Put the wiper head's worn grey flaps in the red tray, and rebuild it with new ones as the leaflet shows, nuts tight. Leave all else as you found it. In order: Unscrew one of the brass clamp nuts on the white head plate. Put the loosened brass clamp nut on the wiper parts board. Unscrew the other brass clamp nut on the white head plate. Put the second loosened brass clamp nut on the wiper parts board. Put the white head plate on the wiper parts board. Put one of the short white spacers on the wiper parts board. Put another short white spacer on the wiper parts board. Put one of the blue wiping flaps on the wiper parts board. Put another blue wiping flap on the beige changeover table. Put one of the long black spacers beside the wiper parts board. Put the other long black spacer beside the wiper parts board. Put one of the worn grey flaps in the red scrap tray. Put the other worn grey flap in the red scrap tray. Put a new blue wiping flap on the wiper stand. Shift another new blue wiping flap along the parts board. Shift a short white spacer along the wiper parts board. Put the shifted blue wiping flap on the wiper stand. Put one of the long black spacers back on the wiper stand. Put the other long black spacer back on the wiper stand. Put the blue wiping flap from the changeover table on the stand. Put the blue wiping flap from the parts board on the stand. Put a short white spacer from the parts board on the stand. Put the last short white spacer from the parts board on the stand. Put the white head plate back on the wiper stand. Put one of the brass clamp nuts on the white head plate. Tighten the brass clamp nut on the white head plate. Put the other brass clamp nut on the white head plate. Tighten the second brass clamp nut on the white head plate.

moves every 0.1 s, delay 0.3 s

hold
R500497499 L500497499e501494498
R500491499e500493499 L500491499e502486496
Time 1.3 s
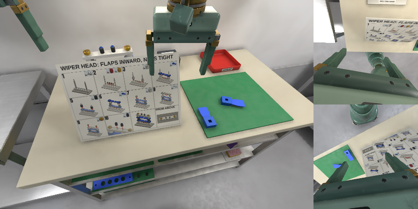C550 R512551321500600501400500500110e580497296 L423537324500600501600500501110e380500268 E500550

R500487499e500489498 L500486499e503482496
R500489499e500491499 L501489499e502486497
R500496500 Le501494499
hold
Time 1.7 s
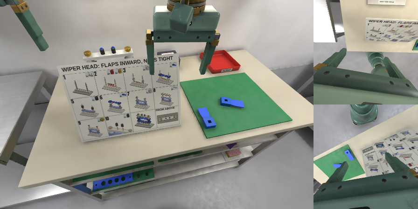C550 R512551322500600500400500500110e580498296 L423537324500600501600500501110e381499267 E500550

hold
hold
L500499499
R502498500500502500500
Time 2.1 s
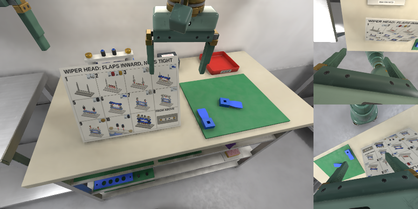C550 R512551322500600500400500500110e580497297 L423537325500600501600500501110e382497267 E500550

R505494503500510500500
R509491506500521500500
R515495510500535500500
R519500515500546500500
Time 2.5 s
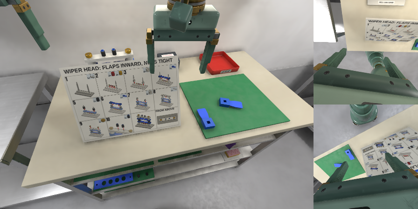C550 R513550323500600500400500503110e580497297 L423537325500600501600500501110e382497268 E500550

R522504517500553500500
R523506517500555500495
R523507517500555500500
R522508517500555499491
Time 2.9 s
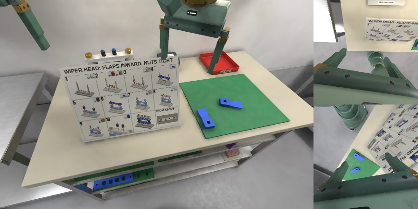C550 R521549329500600500424500565110e585498295 L423537325500600501600500501110e381497268 E500550

R523509517500555499500
R523509518501555500487
R523509517500555500500
R523509517500555500487
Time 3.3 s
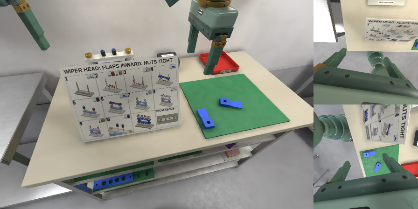C550 R531553336500600500497500600096e590502295 L423537325500600501600500501110e381497268 E500550

R522509517500555499500
R522510517500555499488
R523510517500556500500
R523510517501555500491
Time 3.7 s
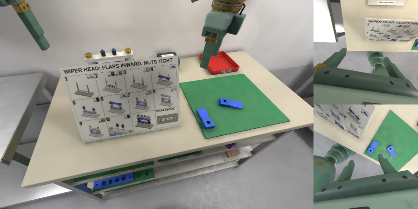C550 R540557343500600500565500576070e593505295 L423537325500600501600500501110e381497268 E500550

R523509517501555499500
R523510517500555499495
R522510518500555500500
R522510518500555500500
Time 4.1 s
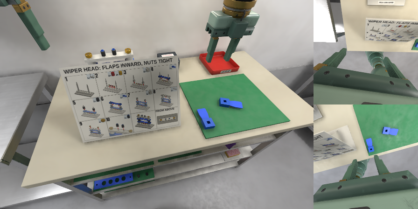C550 R551562352500600500600500492049e597511296 L423537325500600501600500501110e381497268 E500550

R523510518500555500500
R522510517500555500500
R522511517500555499500
R522510517500555499500
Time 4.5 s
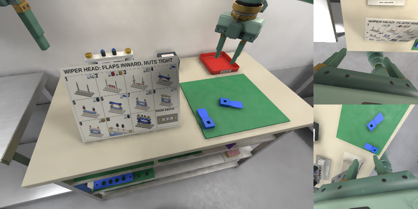C550 R560566359499600500569500427044e598515297 L423537325500600501600500501110e381497267 E500550

R523510517500555499500
R523510517500555500500
R521509517500553500500
R519508515500547500500
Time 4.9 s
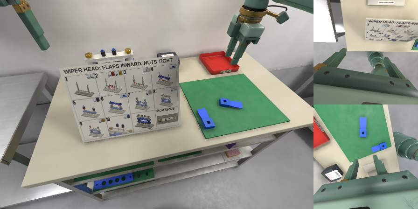C550 R570571366500600500492500400044e597520299 L423537325500600501600500501110e381497267 E500550

R514506511501535499500
R509503507501523499500
R505501503500511500500
R502500500500503500500
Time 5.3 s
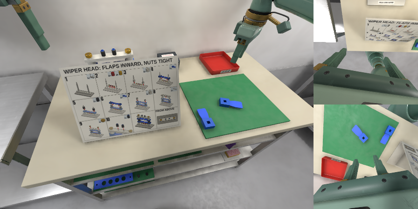C550 R579575373500600500423500436044e592525302 L423537325500600501600500501110e381497267 E500550

hold
hold
hold
hold
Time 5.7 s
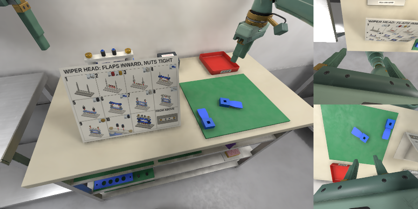C550 R581575374500600500417500444044e591525303 L423537325500600501600500501110e381497268 E500550

hold
R500499499
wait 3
B501500504
B502501512
R499499500 B504502522
B506503533
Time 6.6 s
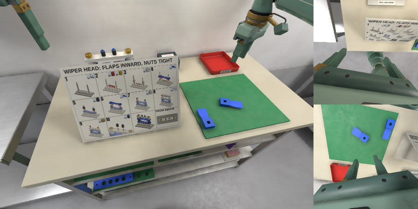C550 R581575374500600500417500444044e591525303 L423537325500600501600500501110e381497268 E500550

B508503544
B510504552
B511505560
B512506567
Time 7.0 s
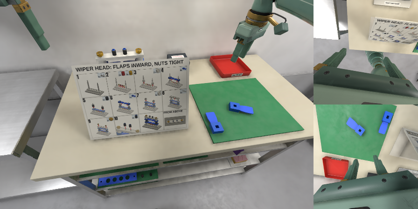C550 R581575374500600500417500444044e591525303 L423537325500600501600500501110e381497268 E500550

B514506573
B514507576
B514507578
B515507579
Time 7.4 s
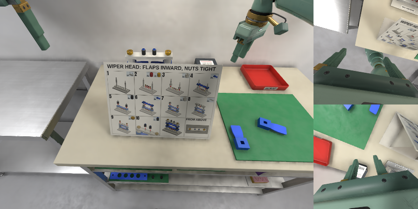C550 R580575374500600500417500444044e594525299 L423537325500600501600500501110e383497270 E499550

B515507578
B514507576
B513506572
B512505566
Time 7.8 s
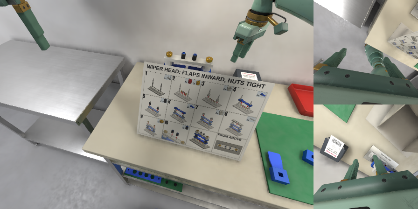C550 R581575374500600500417500444044e591525303 L423537325500600501600500501110e381497267 E500550

B511505559
B509504551
B508503542
B506503533
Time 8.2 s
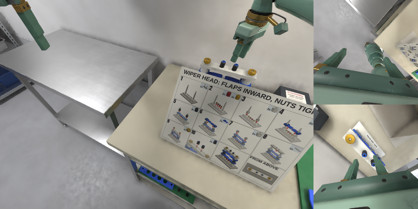C550 R581575374500600500417500444044e591525303 L423537325501600501600499501110e381497267 E500550

B504502522
B502501510
hold
hold
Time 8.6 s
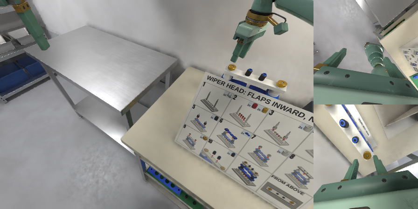C550 R581575374500600500417500444044e592525302 L423537325501600501600499501110e382497268 E500550

hold
hold
hold
E489497
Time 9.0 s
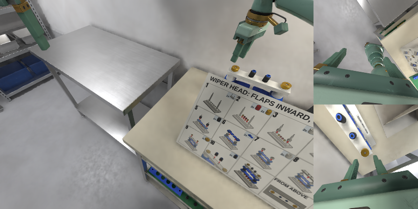C550 R580575374500600500417500444044e591525303 L423537325500600501600500501110e381497268 E500550

E463489
E429479
E398470
E377464
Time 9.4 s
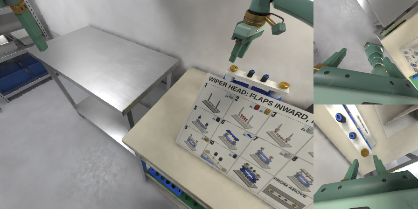C549 R577575376500600500419500442044e589525305 L421537323500600501600500503110e381498265 E498549

E372463
E384466
E411474
E447484
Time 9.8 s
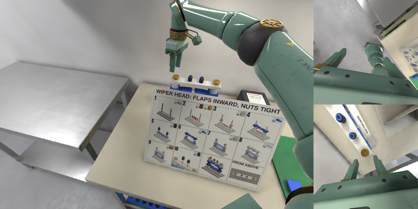C542 R509578394500600500450500413044e550528334 L390539280500600501589500545110e378500210 E473542

hold
hold
hold
hold
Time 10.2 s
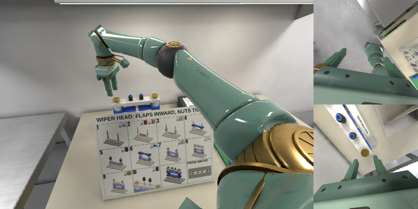C536 R450580385500600500485500401044e509530344 L379542236500600501567500574110e393502166 E452536

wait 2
R504500501
R506501501500501500500
R505501501
hold
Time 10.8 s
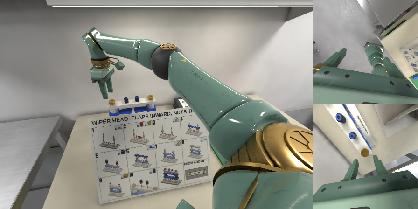C535 R447580384500600500487500401044e507530344 L379542234500600501566500575110e394502165 E451535

hold
hold
hold
hold
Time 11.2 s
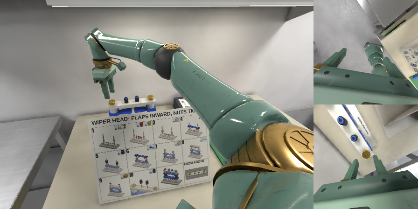C535 R449581385500600500486500401044e509530345 L378542234500600501566500575110e394502165 E451535

R502511499500498500500
R502523497500497500500
R502526498
R501521499
R500512499
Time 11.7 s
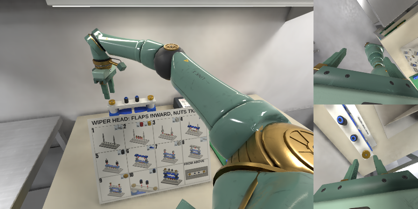C535 R449584384500600500488500401044e510533346 L378542234500600501566500575110e394502165 E451535

hold
hold
R501499500500500500460
R501499500500500500460
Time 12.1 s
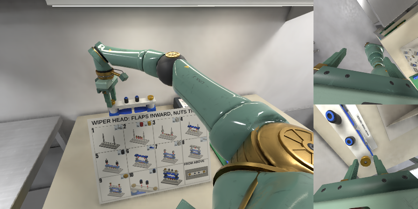C535 R449592384500600500489500401044e511536346 L379542234500600501566500575110e394502165 E451535

R501499500500500500471
hold
hold
hold
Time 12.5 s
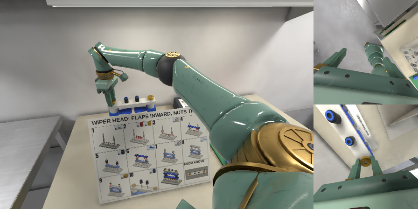C535 R449592384500600500489500401029e511536347 L379542234500600501566500575110e394502165 E451535

R501499500500486500500
R501499500500471500500
R501499500500458500500
R500499500500450501500
R500499500500446501500
R501499500500445501500
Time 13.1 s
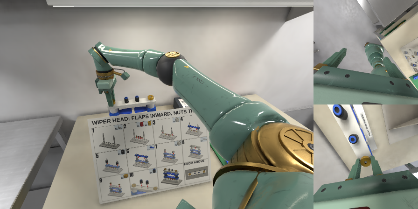C535 R449592384500600500517500401029e511536347 L379542234500600501566500575110e394502165 E451535

R500499501501445501500
R500499501501445501500
R500499501501445501500
R500499501501446501500
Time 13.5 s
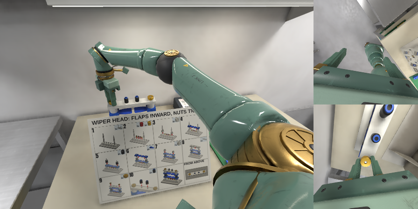C535 R449592384500600500577500436029e511535346 L379542234500600501566500575110e394502165 E451535

R500499501500446501500
R500499501500445501500
R500499501500445501500
R499499501500445502500
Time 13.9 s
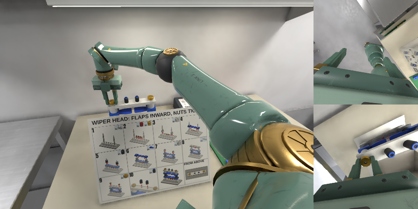C535 R449591384501600500597499523029e510533346 L378542234500600501566500575110e394502165 E451535

R499499501500445502500
R499499501500445502500
R499499500500445501500
R499499500500446501500
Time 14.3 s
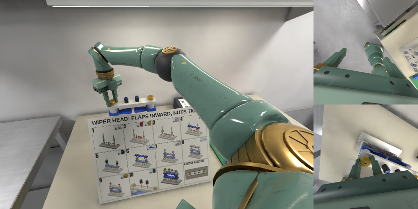C535 R449591384501600500558500582029e510532346 L378542234500600501566500575110e394502165 E451535

R499499500500446501500
R499499500500445501500
R499499500500445501500
R499499500499445501500
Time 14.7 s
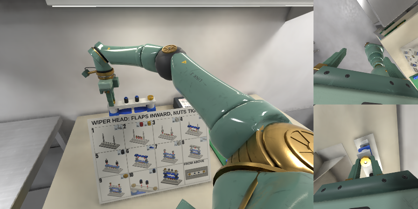C535 R449591384501600500479500598029e510531346 L378542234500600501566500575110e393502165 E451535

R499499499499445501500
R499499499500447501500
R499499499500454501500
R500500499500465501500
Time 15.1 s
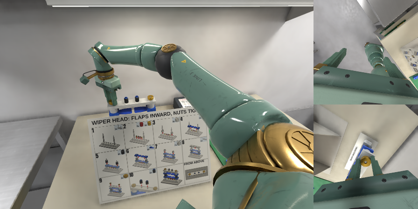C535 R449591384501600500414501551029e510531345 L378542234500600501566500575110e394502165 E451535

R500500499500480501500
R500500499500493501515
R500500499500499501509
hold
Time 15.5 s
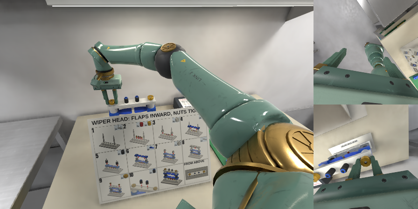C535 R449591384501600500402501482029e510530345 L378542234500600501566500575110e394502165 E451535

R500499500
R500499500500503500500
R500499500500514500500
R501500500500528500500
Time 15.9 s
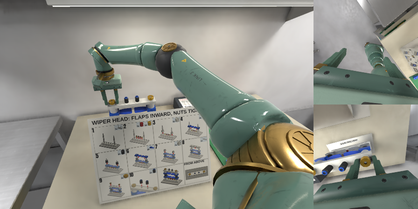C535 R449591384500600500402500480038e510530346 L379542234500600501566500575110e394502165 E451535

R501500500499543500500
R501500500499552499500
R500499499500556499500
R500499499500557500500
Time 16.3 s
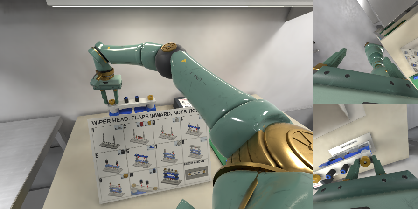C535 R449591384500600500400500510038e510530346 L379542234500600501566500575110e394502165 E451535

R500499500500557500500
R501499500500557499500
R500499500500557499500
R500500499500556500500
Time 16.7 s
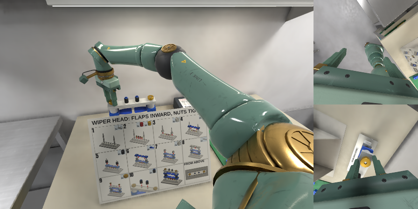C535 R449591384500600500433500574038e510531346 L379542234500600501566500575110e394502165 E451535

R501500499500556500500
R501500500500557499500
R500499500500557499500
R500499499500557500500
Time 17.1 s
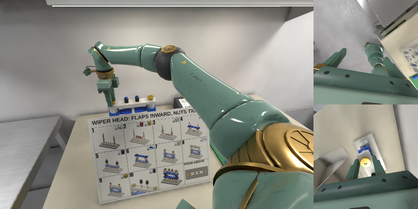C535 R449591384500600500512500599038e510532346 L379542234500600501566500575110e394502165 E451535

R501500500500557500500
R501500500500557499500
R500499500500556499500
R500499499500556499500
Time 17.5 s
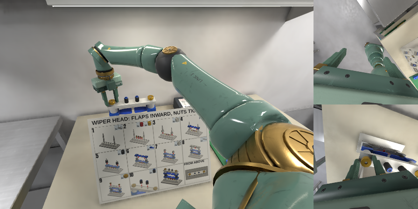C535 R449591384500600500583500556038e511532346 L379542234500600501566500575110e394502165 E451535

R500500499500557500500
R501500500500557500500
R501499500500556500500
R500499500500556499500
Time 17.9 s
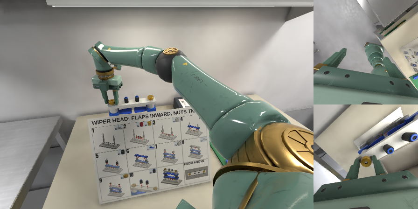C535 R449591384500600500597500474038e511533346 L379542234500600501566500575110e394502165 E451535

R500499499499557499500
R500500499500557500500
R501500499500557500500
R501500500500555499500
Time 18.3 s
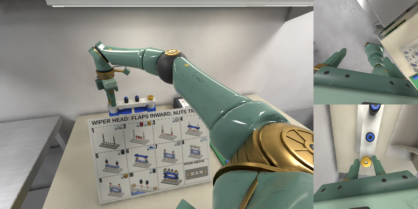C535 R449591384500600500534500406038e511535346 L378542234500600501566500575110e394502165 E451535

R500499500499547500500
R500499500500536500500
R501500499500521500500
R501500499
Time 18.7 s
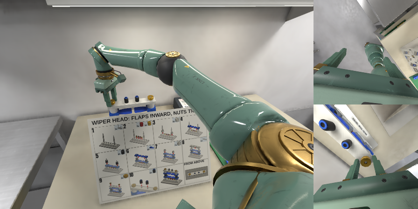C535 R449591384500600500462500408038e511536346 L378542234500600501566500575110e393502165 E451535

hold
hold
hold
hold
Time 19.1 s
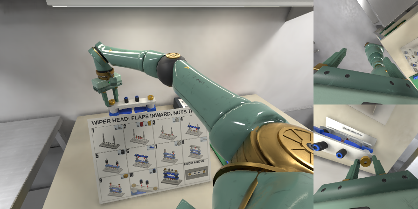C535 R449591384500600500432500427038e511537347 L378542234500600501566500575110e394502165 E451535

R501499500500500500462
hold
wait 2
R501500500500498500500
R501500500500486500500
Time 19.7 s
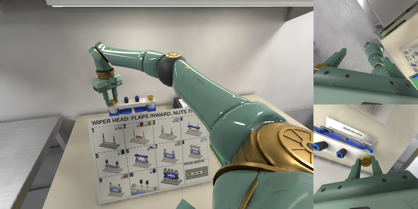C535 R449591384500600500432500426029e511537347 L379542234500600501566500575110e394502165 E451535

R501500500500471500500
R501500500500457500500
R501500500500448500500
R501500500500444501500
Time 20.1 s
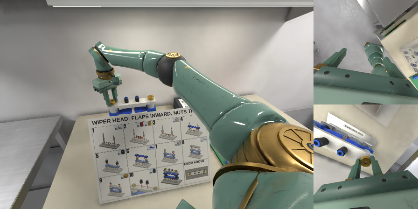C535 R449591384500600500444500417029e511537347 L379542234500600501566500575110e394502165 E451535

R501500500500444501500
R501500500500443501500
R501500500500443501500
R501500500501443501500
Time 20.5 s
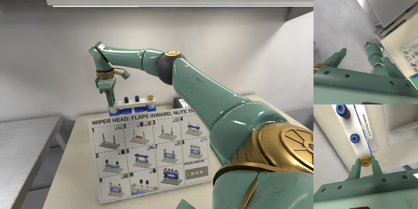C535 R449591384500600500529500404029e511535347 L379542234500600501566500575110e394502165 E451535

R501500500501444501500
R501500500501443500500
R501500500501443501500
R501500500500443501500
